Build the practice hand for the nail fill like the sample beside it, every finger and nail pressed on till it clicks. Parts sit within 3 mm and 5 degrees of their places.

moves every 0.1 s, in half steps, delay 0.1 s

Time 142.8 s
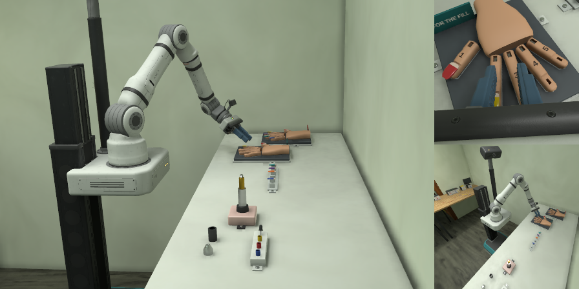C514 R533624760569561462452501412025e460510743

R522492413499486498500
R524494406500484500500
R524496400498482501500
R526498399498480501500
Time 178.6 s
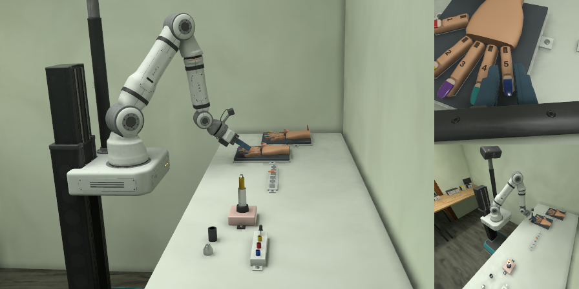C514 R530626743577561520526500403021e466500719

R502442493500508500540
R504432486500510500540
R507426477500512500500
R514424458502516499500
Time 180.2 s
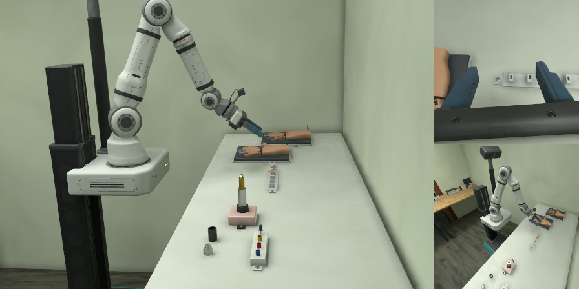C514 R541605708579561498497500400070e451488697

hold
hold
hold
hold
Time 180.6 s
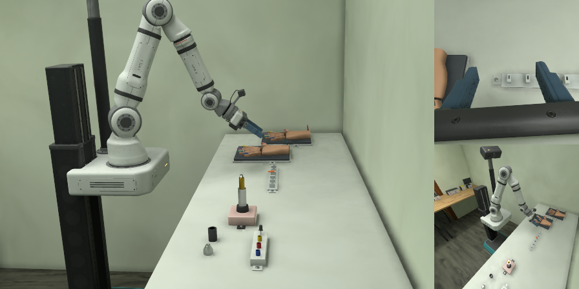C514 R541605707579561497497500400070e452488697

hold
hold
hold
hold
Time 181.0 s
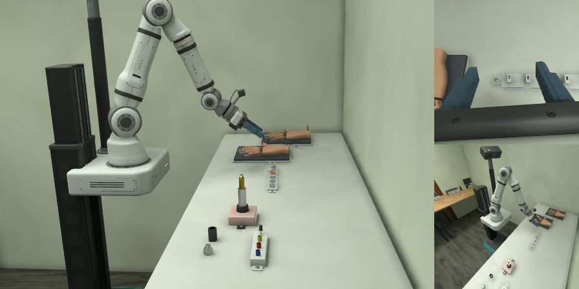C514 R541605707579561497497500400070e451488697

hold
hold
hold
hold
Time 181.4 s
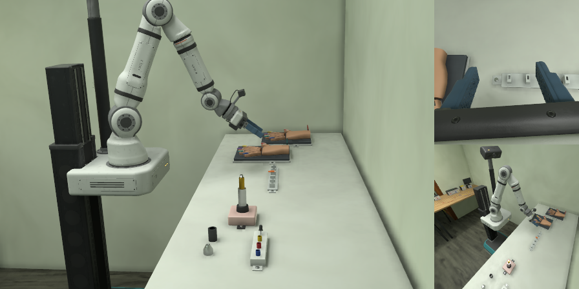C514 R541605707579561497497500400070e451488697

done
